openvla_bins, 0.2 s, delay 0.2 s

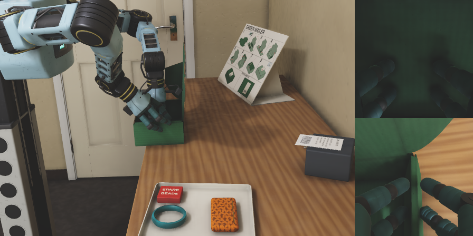R -44 15 1301, 71 62 34, 0 48 -88, 11, tips 19 -12 130, 19 15 131, -19 14 130, -19 -14 130. L -68 16 1471, 5 94 35, 0 35 -94, 41, tips 19 28 131, 19 -29 131, -19 -29 132, -19 28 131. Base. Camera 534, -5 -94 -34

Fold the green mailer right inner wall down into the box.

128 128 128 128 128 128 23 128 128 128 128 128 128 128 126 127 128 128 128 128 128 128 128 128 128 94 128 128 128 128 128 128 128 128 128 128 128 128 128 128 128
